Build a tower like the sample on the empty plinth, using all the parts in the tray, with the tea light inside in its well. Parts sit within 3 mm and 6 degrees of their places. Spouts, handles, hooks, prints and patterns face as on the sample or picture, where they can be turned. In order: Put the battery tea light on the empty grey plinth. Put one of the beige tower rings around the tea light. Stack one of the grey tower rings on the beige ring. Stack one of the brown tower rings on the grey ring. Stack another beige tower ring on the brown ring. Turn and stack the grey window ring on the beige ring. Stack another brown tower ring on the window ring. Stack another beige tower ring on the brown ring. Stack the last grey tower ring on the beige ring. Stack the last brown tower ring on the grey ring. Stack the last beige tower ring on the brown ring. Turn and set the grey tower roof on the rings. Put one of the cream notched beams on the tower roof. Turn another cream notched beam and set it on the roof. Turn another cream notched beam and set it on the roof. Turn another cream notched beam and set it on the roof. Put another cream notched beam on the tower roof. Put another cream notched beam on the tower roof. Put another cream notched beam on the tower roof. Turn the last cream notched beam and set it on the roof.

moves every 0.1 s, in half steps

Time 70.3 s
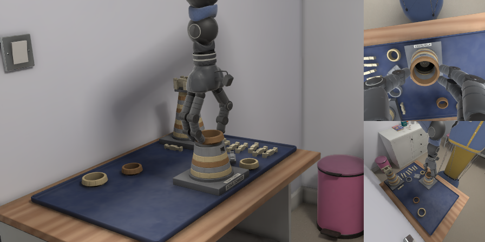C515 R512590549500600500425501433066t500456677i515544678m485543678e581463620

R500510498
R501508498t500508499i500493500m500494500
R501512498t500504500i500496500m500497500
hold
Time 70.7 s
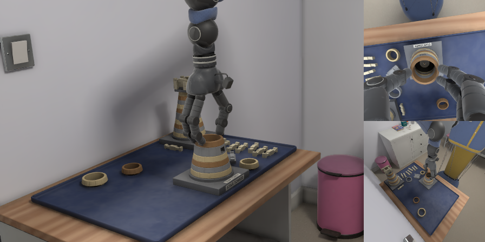C515 R512592549500600500425500434060t500458676i515541678m485541678e581464620

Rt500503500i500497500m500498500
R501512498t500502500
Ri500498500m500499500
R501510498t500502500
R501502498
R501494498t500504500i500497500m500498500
